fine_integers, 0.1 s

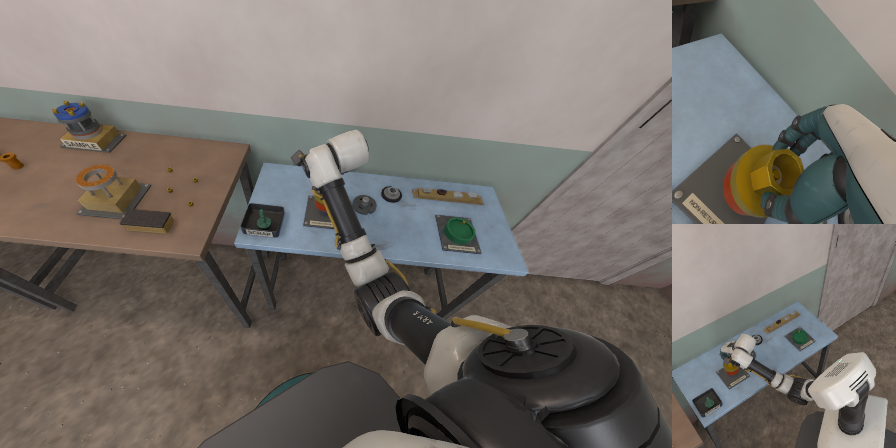R 598 -324 128, 0 1 -100, 95 -32 0, 37, tips 15 20 125, 24 73 126, 6 73 126, -10 41 57, -21 40 52. Base. Head -30 45. Camera 138 -44 655, 49 -35 -80, -49 -87 8
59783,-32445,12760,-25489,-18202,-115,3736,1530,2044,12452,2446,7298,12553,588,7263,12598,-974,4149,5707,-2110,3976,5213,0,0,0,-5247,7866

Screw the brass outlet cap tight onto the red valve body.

59699,-32395,12776,-28918,-12144,-11,2292,1672,4196,11941,2300,6087,12352,556,5916,12185,-1055,4214,5570,-2100,4043,5160,-1,3,3,-5247,7866
